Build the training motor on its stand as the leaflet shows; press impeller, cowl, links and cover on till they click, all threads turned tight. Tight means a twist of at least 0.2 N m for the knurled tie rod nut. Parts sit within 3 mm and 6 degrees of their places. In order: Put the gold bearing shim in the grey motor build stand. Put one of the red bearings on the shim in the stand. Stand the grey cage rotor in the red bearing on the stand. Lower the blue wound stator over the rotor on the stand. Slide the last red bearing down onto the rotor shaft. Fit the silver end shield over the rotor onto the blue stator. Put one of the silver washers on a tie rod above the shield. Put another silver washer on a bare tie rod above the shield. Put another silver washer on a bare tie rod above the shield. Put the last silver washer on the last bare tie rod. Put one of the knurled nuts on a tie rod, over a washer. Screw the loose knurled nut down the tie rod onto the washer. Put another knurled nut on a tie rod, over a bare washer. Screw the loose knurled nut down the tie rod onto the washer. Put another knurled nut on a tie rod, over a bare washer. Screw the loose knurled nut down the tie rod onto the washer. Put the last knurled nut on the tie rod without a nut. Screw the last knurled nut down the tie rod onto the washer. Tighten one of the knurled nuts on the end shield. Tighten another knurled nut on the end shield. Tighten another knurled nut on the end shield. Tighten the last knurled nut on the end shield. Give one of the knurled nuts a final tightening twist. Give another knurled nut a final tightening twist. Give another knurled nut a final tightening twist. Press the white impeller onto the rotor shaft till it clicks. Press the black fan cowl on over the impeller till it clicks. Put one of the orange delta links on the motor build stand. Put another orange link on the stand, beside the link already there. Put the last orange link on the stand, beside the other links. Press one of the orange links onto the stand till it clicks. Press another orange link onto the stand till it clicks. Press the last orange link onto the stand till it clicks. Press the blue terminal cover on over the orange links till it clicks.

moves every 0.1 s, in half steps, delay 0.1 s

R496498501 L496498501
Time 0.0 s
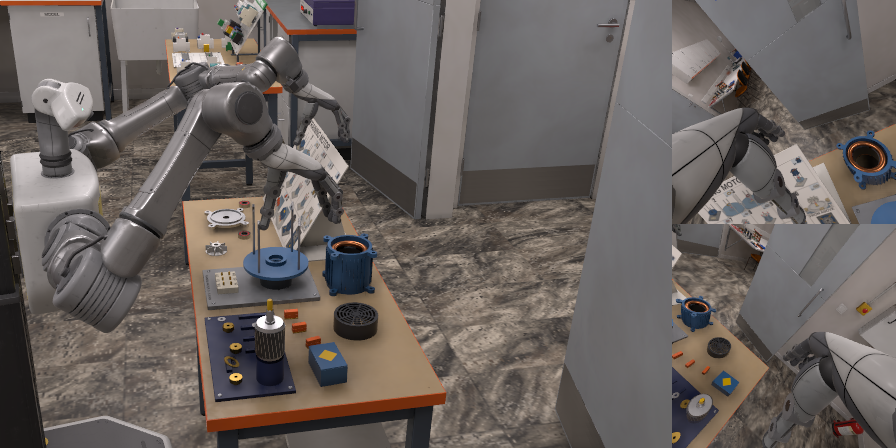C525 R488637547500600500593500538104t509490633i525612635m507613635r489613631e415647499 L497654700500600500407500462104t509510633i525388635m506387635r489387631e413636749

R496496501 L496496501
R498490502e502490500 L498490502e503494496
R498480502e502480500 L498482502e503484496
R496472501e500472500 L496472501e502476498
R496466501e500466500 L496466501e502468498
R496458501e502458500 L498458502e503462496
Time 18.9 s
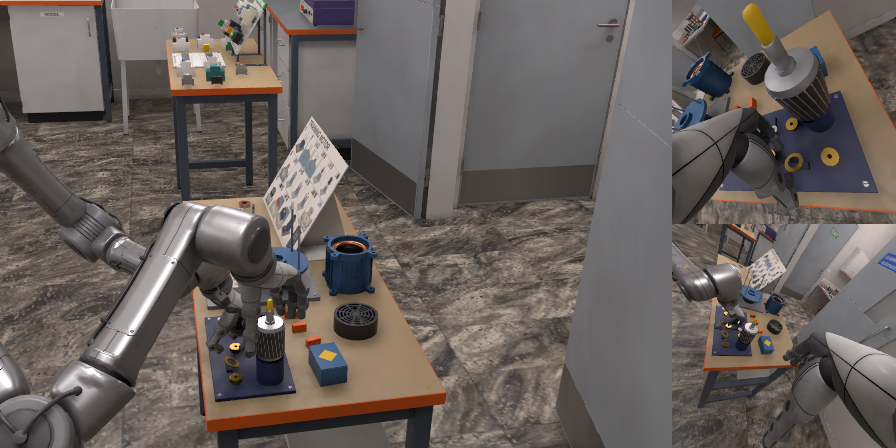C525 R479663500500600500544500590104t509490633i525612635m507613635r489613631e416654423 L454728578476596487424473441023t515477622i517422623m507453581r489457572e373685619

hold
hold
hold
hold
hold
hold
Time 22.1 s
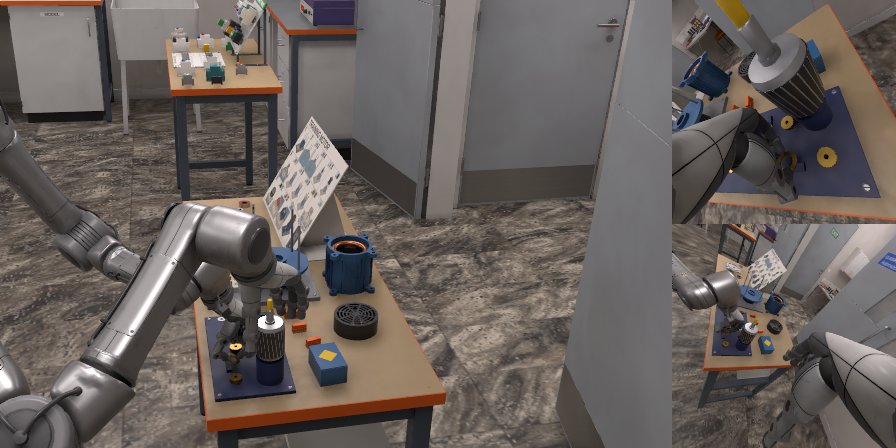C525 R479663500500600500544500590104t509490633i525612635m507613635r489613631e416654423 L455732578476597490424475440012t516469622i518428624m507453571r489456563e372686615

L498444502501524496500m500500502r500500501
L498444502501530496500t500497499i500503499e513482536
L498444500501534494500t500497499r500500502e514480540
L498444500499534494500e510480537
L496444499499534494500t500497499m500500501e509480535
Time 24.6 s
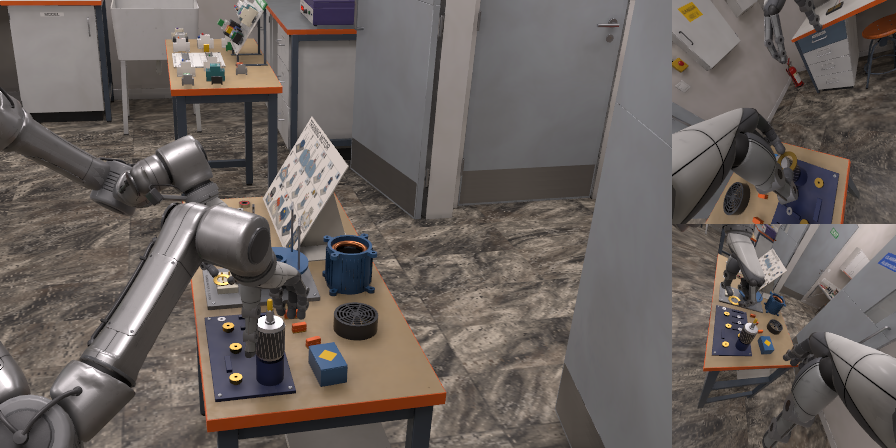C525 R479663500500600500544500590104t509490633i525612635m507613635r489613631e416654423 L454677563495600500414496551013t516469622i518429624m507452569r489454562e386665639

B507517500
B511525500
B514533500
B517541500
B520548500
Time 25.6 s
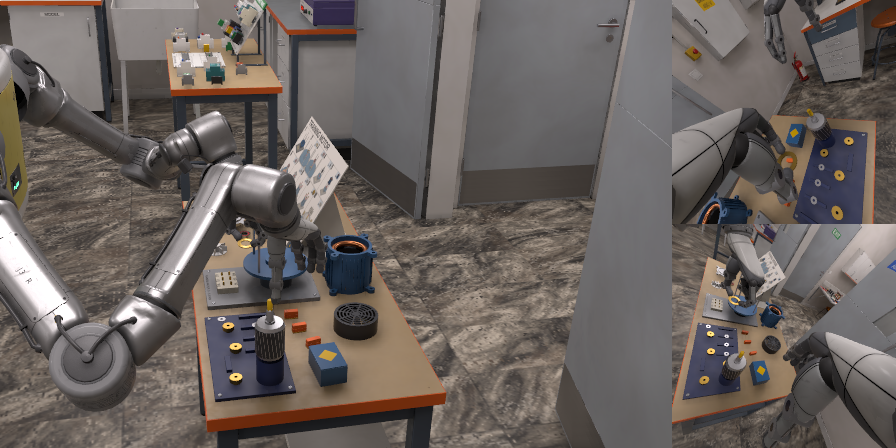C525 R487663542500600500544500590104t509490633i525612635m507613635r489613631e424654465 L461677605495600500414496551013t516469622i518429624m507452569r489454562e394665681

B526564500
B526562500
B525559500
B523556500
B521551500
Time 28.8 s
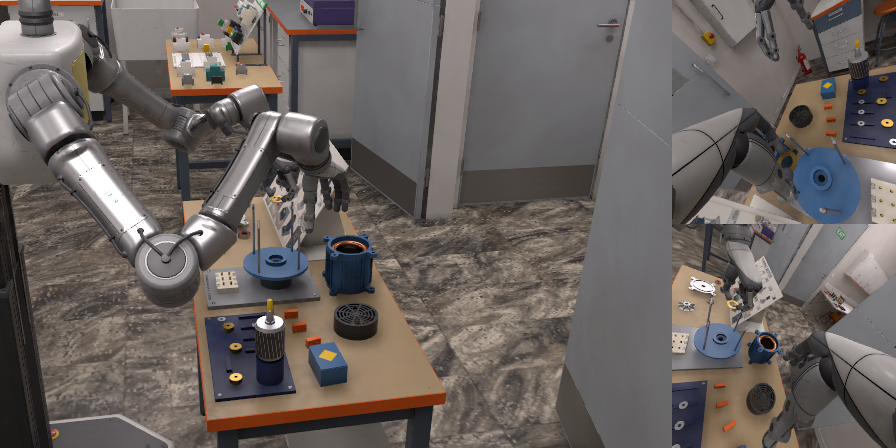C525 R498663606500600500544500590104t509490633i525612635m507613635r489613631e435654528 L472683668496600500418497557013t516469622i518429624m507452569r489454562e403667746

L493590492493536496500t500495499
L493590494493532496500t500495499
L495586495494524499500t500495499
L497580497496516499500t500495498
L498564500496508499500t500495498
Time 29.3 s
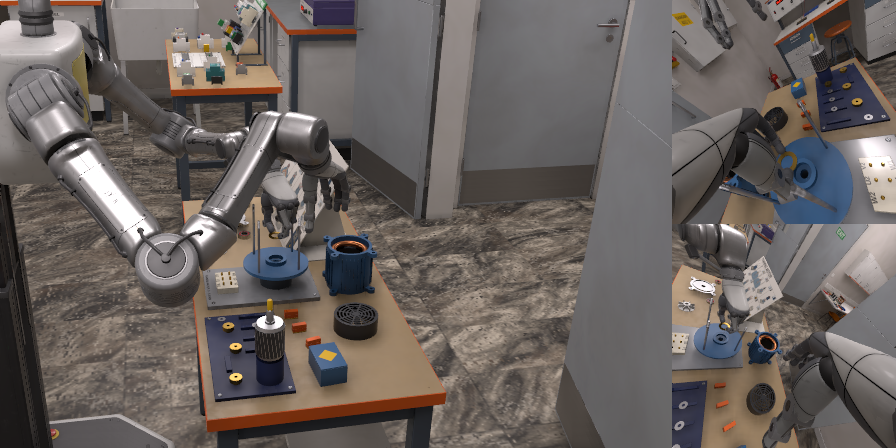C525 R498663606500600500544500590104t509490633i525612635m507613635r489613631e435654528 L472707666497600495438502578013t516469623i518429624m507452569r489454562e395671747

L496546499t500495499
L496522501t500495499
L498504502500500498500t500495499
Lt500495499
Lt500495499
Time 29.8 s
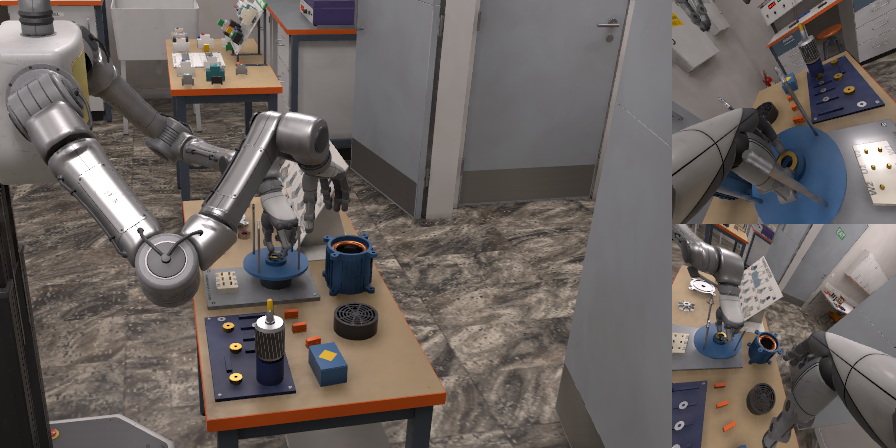C525 R498663606500600500544500590104t509490633i525612635m507613635r489613631e435654528 L471717665497600494441503580013t516469623i518429624m507452569r489454562e393674746

Lt500495498
Lt500495498
Lt500495498
Lt500495499
Lt500495499
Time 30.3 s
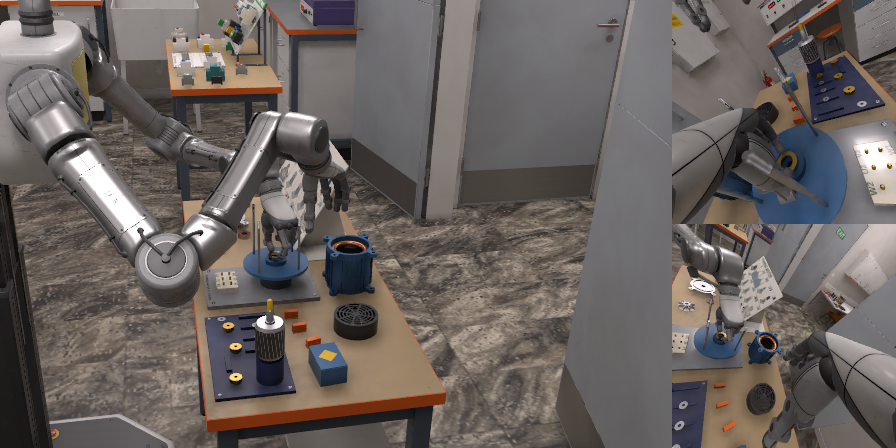C525 R498663606500600500544500590104t509490633i525612635m507613635r489613631e435654528 L472717665497600494441503580013t516469622i518429624m507452569r489454562e393674746

Lt500495499
Lt500495499
L498500502498500500500t500495499
L500500502496500499500t500495499
L500500502496500499500t500495499
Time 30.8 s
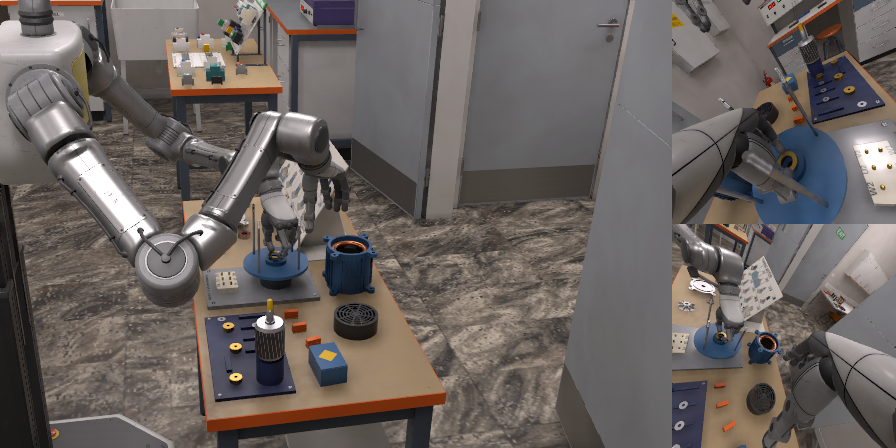C525 R498663606500600500544500590104t509490633i525612635m507613635r489613631e435654528 L472717665497600493441504580013t516469623i518429624m507452569r489454562e392674746

L498500502496500499500t500495498
L498500502494500499500t500495498
Lt500495499
L498500502496500499500t500495499
L498500500496500499500t500495499
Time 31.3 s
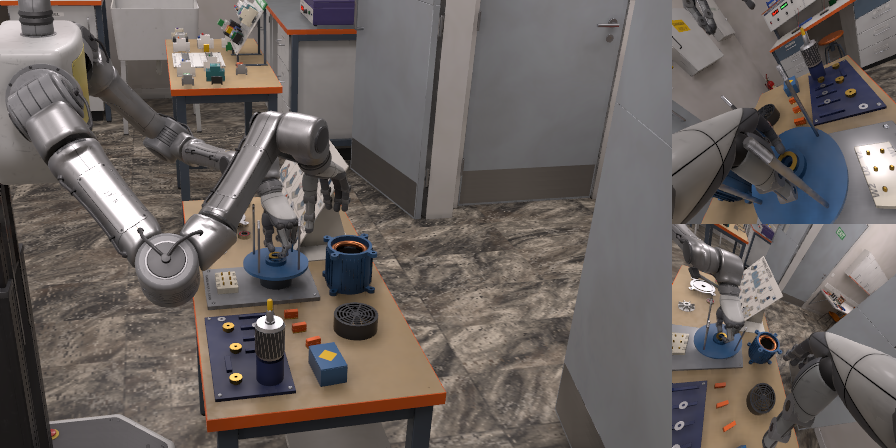C525 R498663606500600500544500590104t509490633i525612635m507613635r489613631e435654528 L472718666498599489441507580013t516469622i518429624m507452569r489454562e391674747

L498500500496500499500t500495499
L500500502496500499500t500495499
L500504502496500499500t500495498
L498506502t500495498
Lt500495498
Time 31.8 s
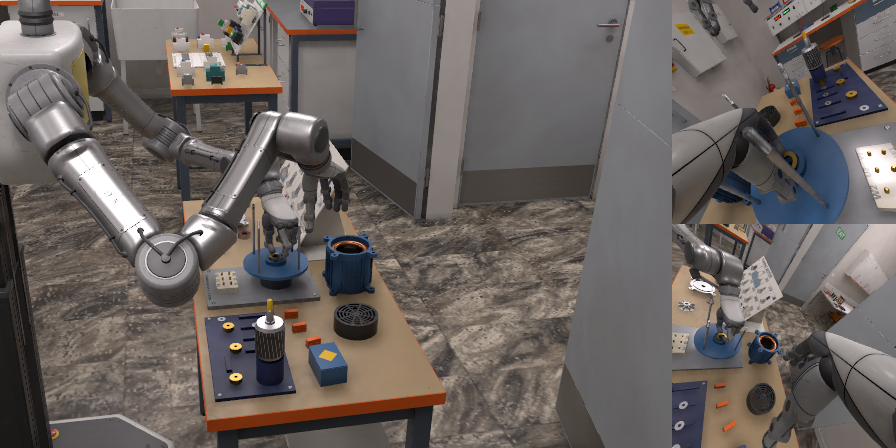C525 R498663606500600500544500590104t509490633i525612635m507613635r489613631e435654528 L472718665498599486441510580013t516469623i518429624m507452569r489454562e390675747

Lt500495499
Lt500495499
Lt500495499
Lt500497499i501504499
Lt500499500i500501500
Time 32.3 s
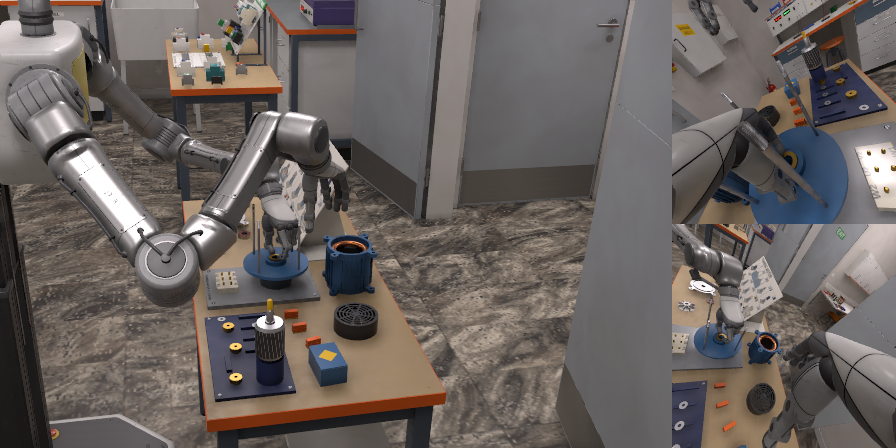C525 R498663606500600500544500590104t509490633i525612635m507613635r489613631e435654528 L472719665498599486441511580013t516469622i518428624m507452569r489454562e390675747

Lt500501500i500499500
hold
Lt500502500i500498500
Lt500502500
Lt499505500i499496500
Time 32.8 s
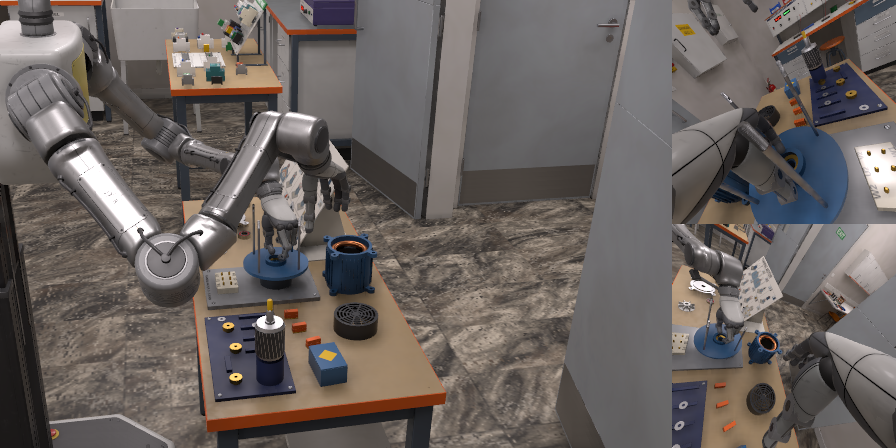C525 R498663606500600500544500590104t509490633i525612635m507613635r489613631e435654528 L472719665498599486441511580015t516470622i518427624m507452569r489454562e390675747

Lt499508500i499496500m500501504r500501503
Lt498508500m500501507r500501505
Lm500501508r500502507
L498494502t499504501m500500506
L498476502r500501504
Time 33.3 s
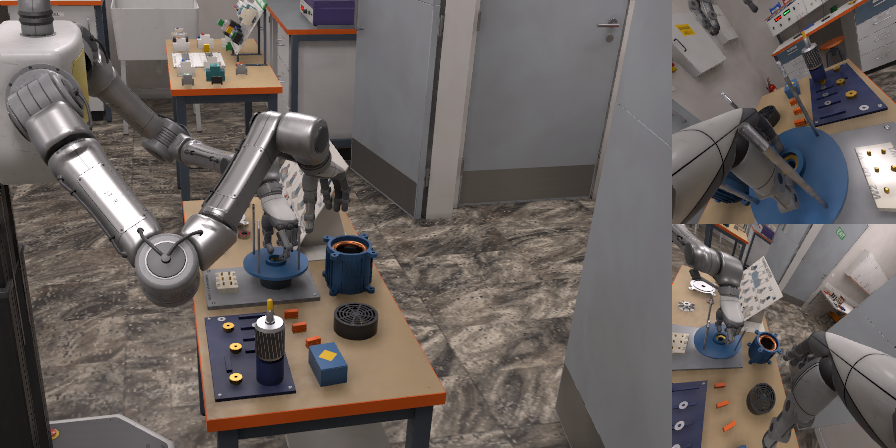C525 R498663606500600500544500590104t509490633i525612635m507613635r489613631e435654528 L472719665498599486441511580024t515478622i517423624m507453577r489456568e390675747

L498454500t500500501m500500502
L498440500t501497500
L497436503
L494434511
L492436519
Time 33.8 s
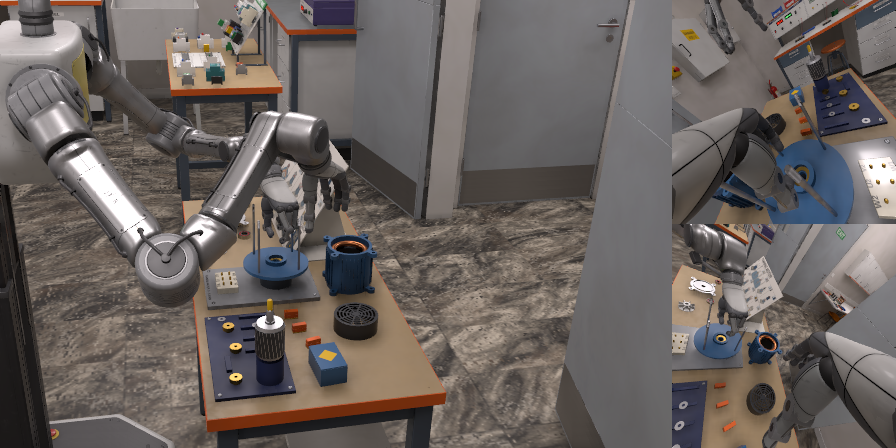C525 R498663606500600500544500590104t509490633i525612635m507613635r489613631e435654528 L472705666499599486441511580023t515477623i517423624m507453580r489456571e392672750

L485446532502502500500
L481456539
L482466537502502500500
L485476530
hold
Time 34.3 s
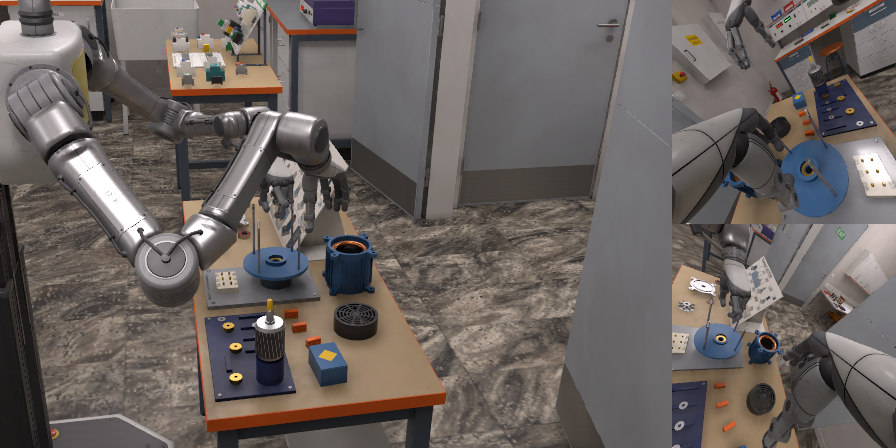C525 R498663606500600500544500590104t509490633i525612635m507613635r489613631e435654528 L468693674499599487442510581023t515477622i517423624m507453580r489456571e392665758

L497496505
hold
L498498500
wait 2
Lt500501501i500497502m500500502
Lt498508507i501488509m499498517
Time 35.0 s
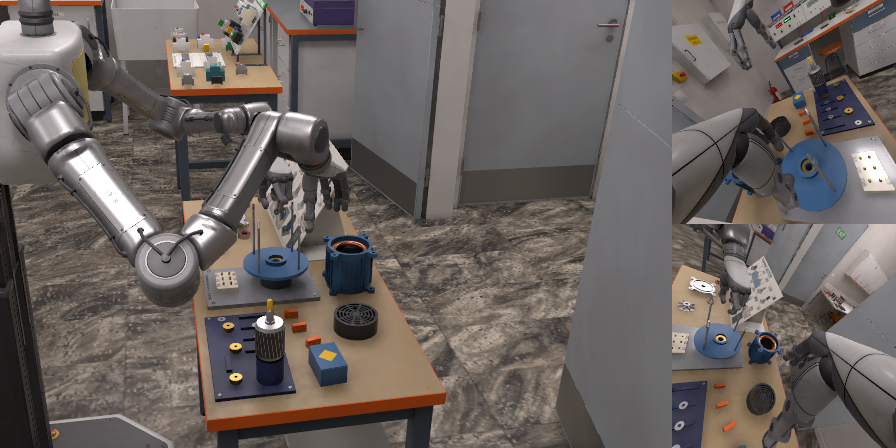C525 R498663606500600500544500590104t509490633i525612635m507613635r489613631e435654528 L468693675498599487442509581023t515477622i517423624m507453580r489456571e391663760

Lt496520512i504476512m498485539
Lt495527509i506473508m499453549
Lt496523502i506481501m501440534
Lt498513499i505491499m502454514
Lt499506499m502477501
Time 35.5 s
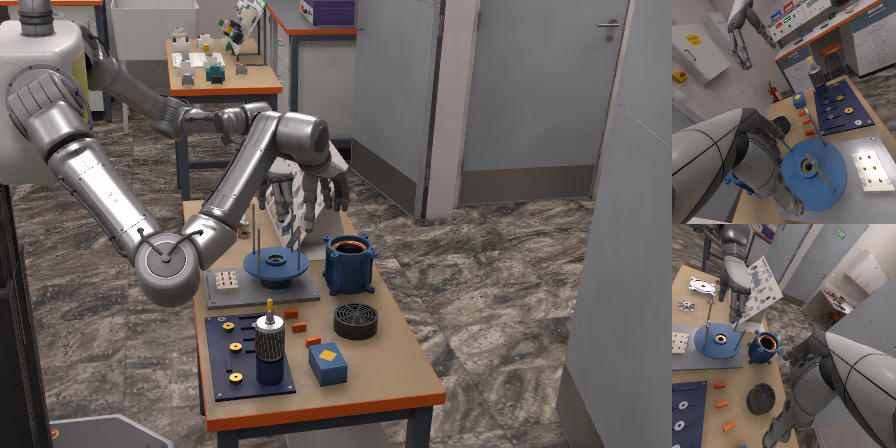C525 R498663606500600500544500590104t509490633i525612635m507613635r489613631e435654528 L468693675498599487442509581087t510504634i523391636m505410634r489456571e391663760

hold
Lt500498500i500501500m500499499
L495484505t501494501i500504501m500505500
L493466513t501492500i500507500m500508500
L487464530502500498500t502491500i500509500m500510500
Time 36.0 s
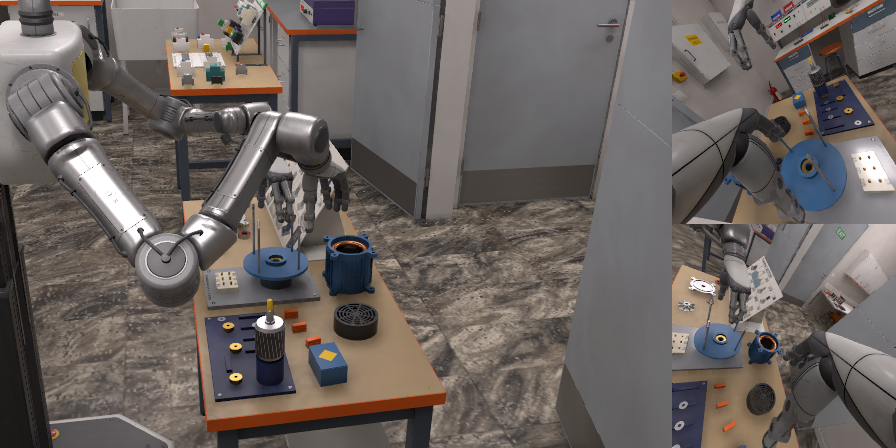C525 R498663606500600500544500590104t509490633i525612635m507613635r489613631e435654528 L468691676498599487442509581101t509506634i525390635m507390635r489456571e391663760

L479478551t502490500i500510500m500510500e477482532
L469490569502502500500t502490500i500510500m500511500e458480542
L463496584504502501500t502490500i500510500m500511500
L462498592504502501500t502490500i500510500m500511500
L460498591504502499500t502489500i500510500m500510500
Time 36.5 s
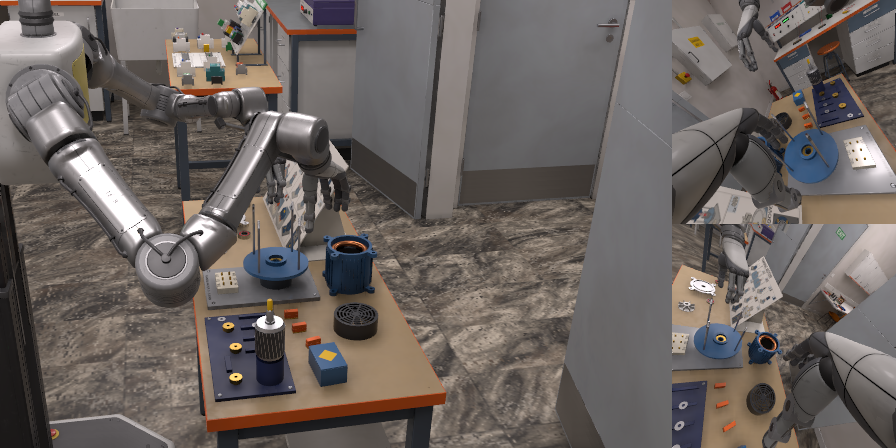C525 R498663606500600500544500590104t509490633i525612635m507613635r489613631e435654528 L462686690499599490443508581068t512491634i525406636m507407635r489456571e383657771

L462504592504502499500t501491500i500510500m500505500
L462514590506502501500t500498500i500505500m500505500
L463530584506502501500t500498500i500503500m500504500
L467548577506502499500t500498500i500502500m500502500
L471566565506502499500t500501500i500501500
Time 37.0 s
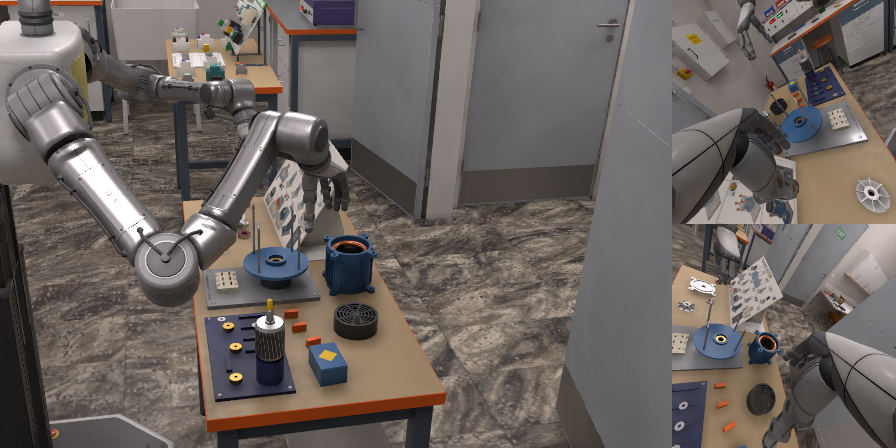C525 R498663606500600500544500590104t509490633i525612635m507613635r489613631e435654528 L452690715500600494444505583047t513481634i525418636m507418635r489456571e364646783

L477580550t500500501
L482588537504502501500t500499500m500501500
L485592532506502499500
L488590526506502499500
L489582520504502499500
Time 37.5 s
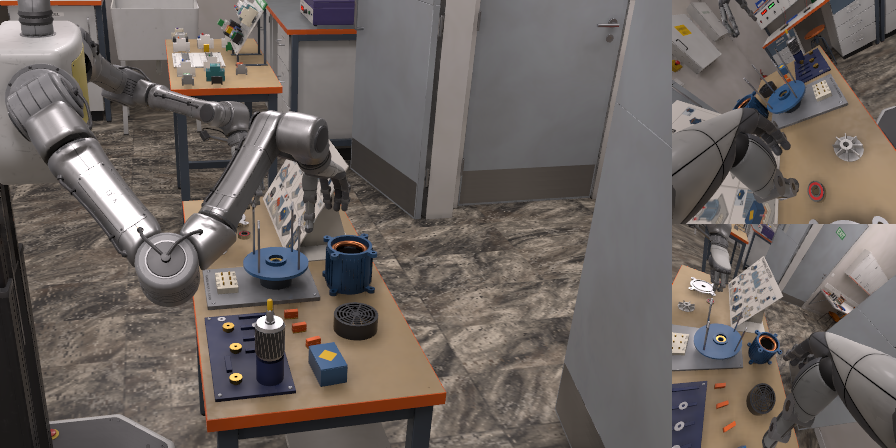C525 R498663606500600500544500590104t509490633i525612635m507613635r489613631e435654528 L447712729500600498446502584044t514479634i525419636m507419635r489456571e354649783

L491568512
L495552505
L496530499
L498510500
hold
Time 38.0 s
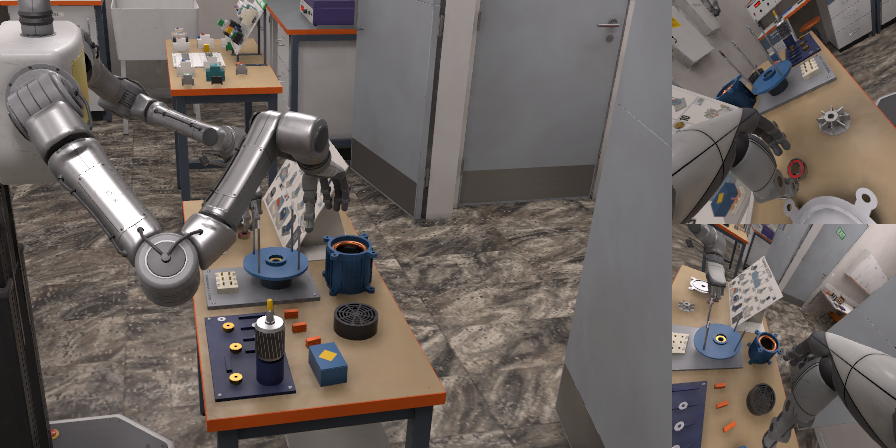C525 R498663606500600500544500590104t509490633i525612635m507613635r489613631e435654528 L445728732500600499447500585043t514479634i525419636m507420635r489456571e353656779

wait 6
L498498498
hold
hold
L498512498
L499526496
L498530498
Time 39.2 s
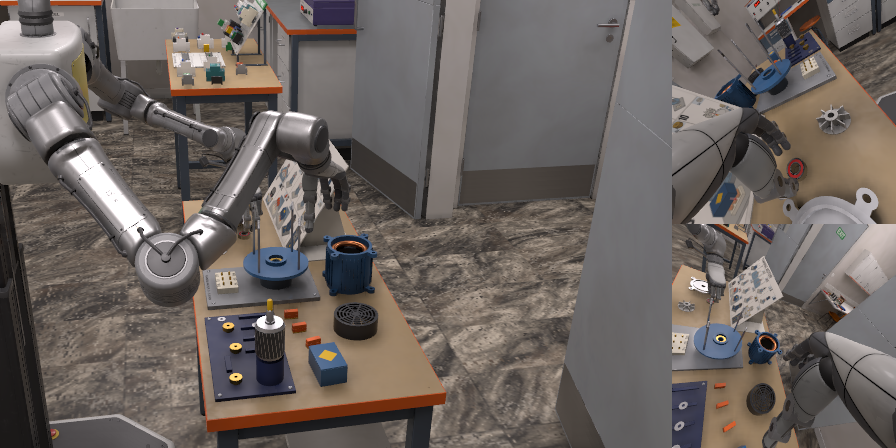C525 R498663606500600500544500590104t509490633i525612635m507613635r489613631e435654528 L445730732500600500447500585043t514479634i525419636m507420635r489456571e353656779

L498526498
L498514500502500500500
hold
L498498498
Lt500499500i500503500m500502500
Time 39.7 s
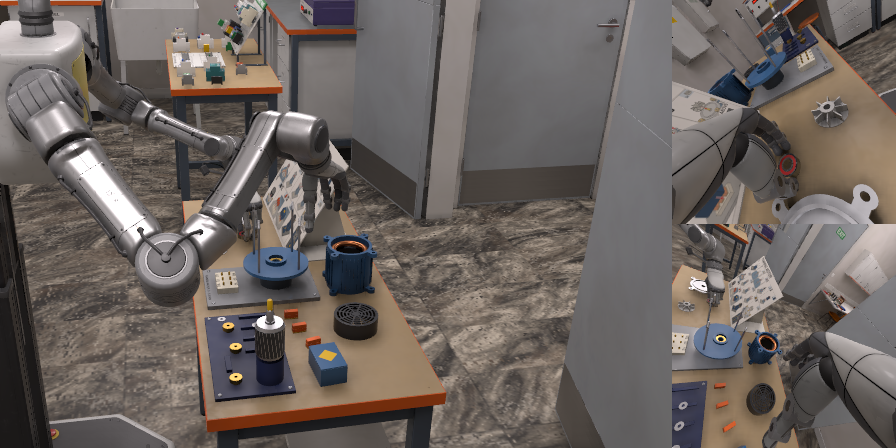C525 R498663606500600500544500590104t509490633i525612635m507613635r489613631e435654528 L445735731500600500447500584043t514479634i525419636m507420635r489456571e354659777

Lt501496500i500506500m500505500
L498498500m500505500
Lt501496500i500506500m500505500
Lt501496500i500506500m500505500
Li500506500m500505500
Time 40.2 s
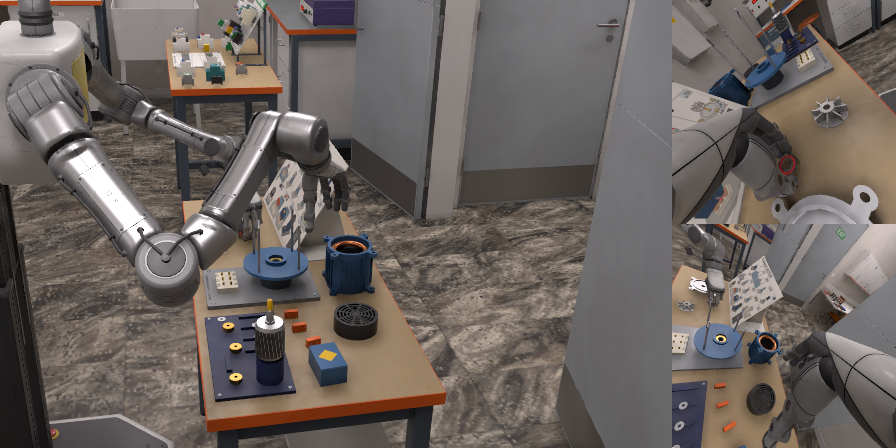C525 R498663606500600500544500590104t509490633i525612635m507613635r489613631e435654528 L445735731500600500447500584033t514475634i525426636m507425635r489456571e354659777

Lt500501500i500501500m500505500
Lt500498499i500503499m500501499
Lt501491498i500505498m500502498r500500499
Lt501485497i499507498m500504498r500500497
Lt501486498
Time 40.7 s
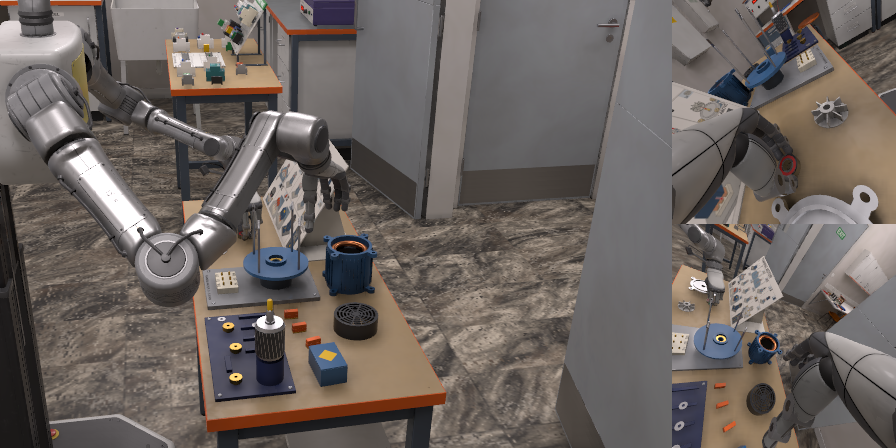C525 R498663606500600500544500590104t509490633i525612635m507613635r489613631e435654528 L445735731500600500446500584029t514475634i526430635m507429635r489456571e354659777

Lt501487498r500500497
Lt501487497i499508498m500505498r500500497
Lt501487497r500500497
Lt501487497r500500497
L498496500t501487497r500499497
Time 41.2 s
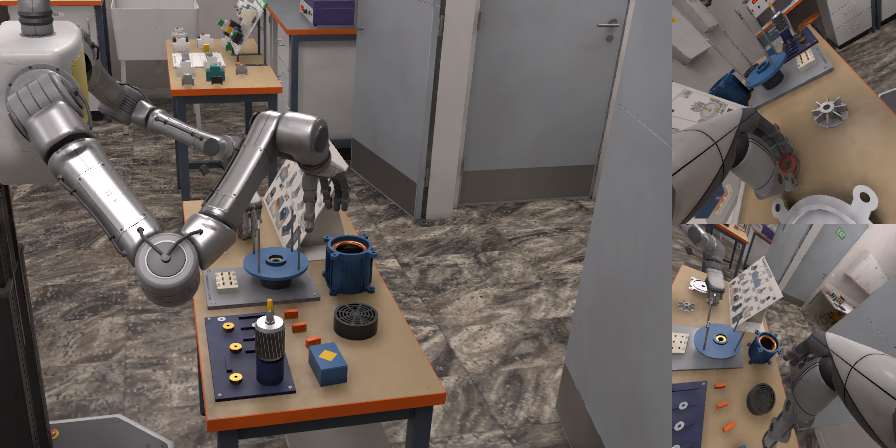C525 R498663606500600500544500590104t509490633i525612635m507613635r489613631e435654528 L445735731500600500446500584028t515473634i526429636m507429635r489456566e354659777

L498484500t501486497r500499497
L500468498t501486497r500499497
L505454487t501486497r500499498
L508446471t501486497e512496501
L517438450t501486497r500498499
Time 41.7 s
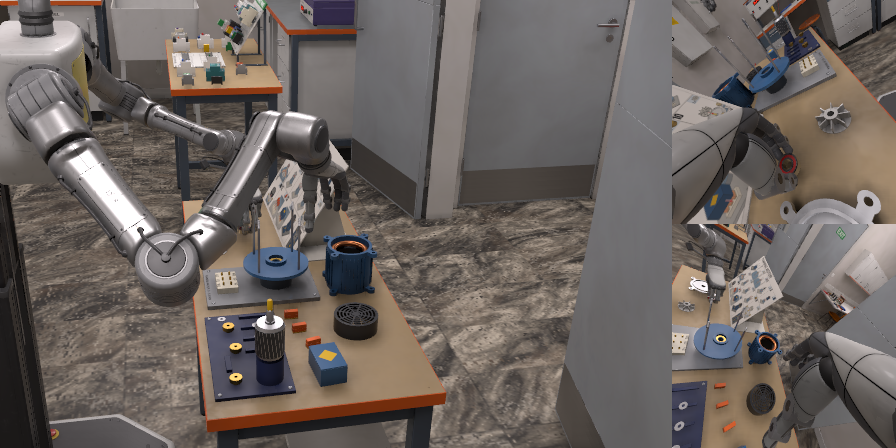C525 R498663606500600500544500590104t509490633i525612635m507613635r489613631e435654528 L446729730500600500446500584027t515473634i526429636m507429635r489455561e354657778

L525432434500502500500t501486497
L529430424t501486497
L530428420t501486497
L530426420t501486497
L530426420t501486497
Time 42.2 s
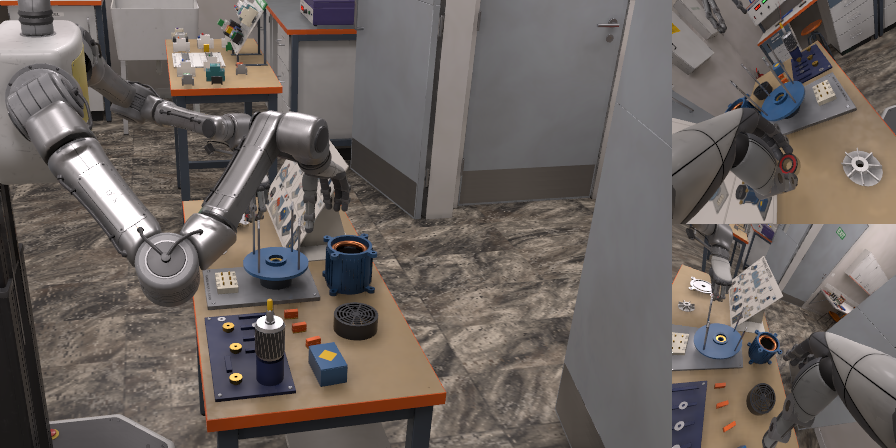C525 R498663606500600500544500590104t509490633i525612635m507613635r489613631e435654528 L453712713500600501447499585027t515473634i526429636m507429635r489453560e364658776

L529426422498502500500t501486496
L529426422t501486496
L530430420t501486496
L530438417t501486497
L532464411498502498500t501486497
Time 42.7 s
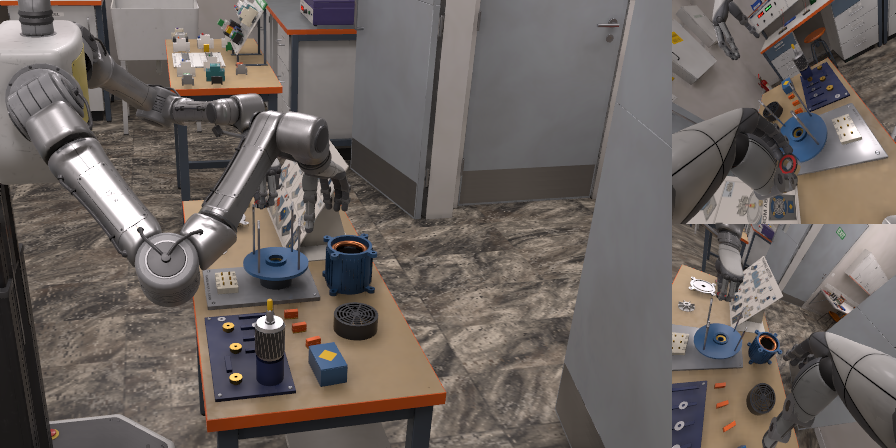C525 R498663606500600500544500590104t509490633i525612635m507613635r489613631e435654528 L461692692500600500448500585027t515473634i526429636m507429635r489453560e384658769

L535498407t501486497e568524431
L530540419500502500500t501486497e546538428
L522572435t501486497
L517586452t501486497
L512586466498502498500t501486497
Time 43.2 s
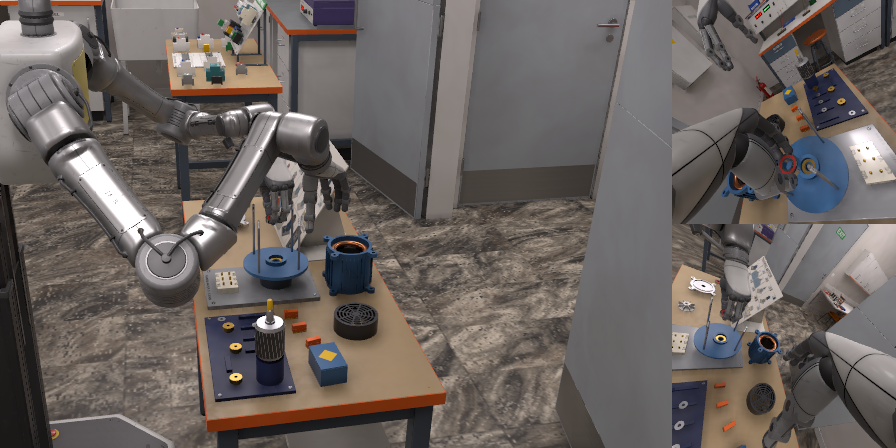C525 R498663606500600500544500590104t509490633i525612635m507613635r489613631e435654528 L470696670499600500449499586027t515473634i526429636m507429635r489453560e398665752

L504574480t501486496
L499556494t501486496
L498532502t501486496m499505499
Lt501486497
Lt501486497m500505499
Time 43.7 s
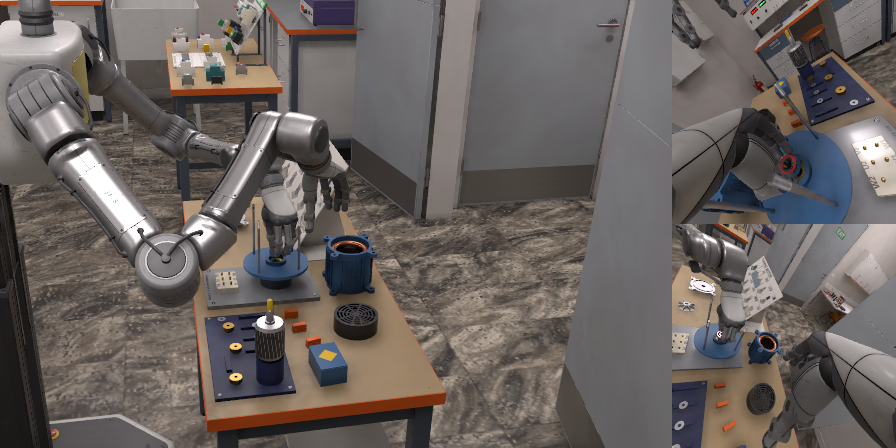C525 R498663606500600500544500590104t509490633i525612635m507613635r489613631e435654528 L472713664500600500450500587027t515473634i526429636m507429635r489453560e397672745

Lt501486497
Lt501486497
Lt501486497
Lt501486497
Lt501486497
Lt501486497
